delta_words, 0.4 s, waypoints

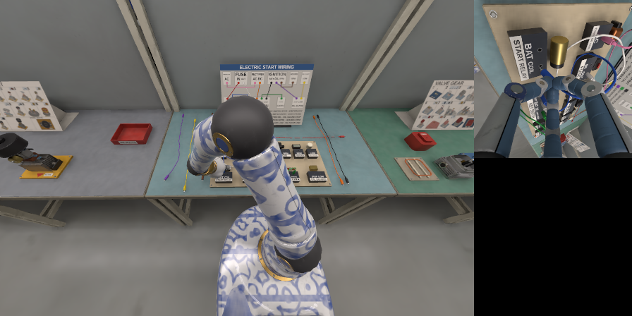R -68 665 400, 25 86 45, 42 -52 74, 0, tips 0 -8 147, 7 3 144, -7 3 144. Base. Head 0 55. Camera 770, 0 82 57, 100 0 0

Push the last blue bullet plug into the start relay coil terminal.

R right 5 down 15 away 7 tipaway 1t500509496i483494489m516493489 B500500500
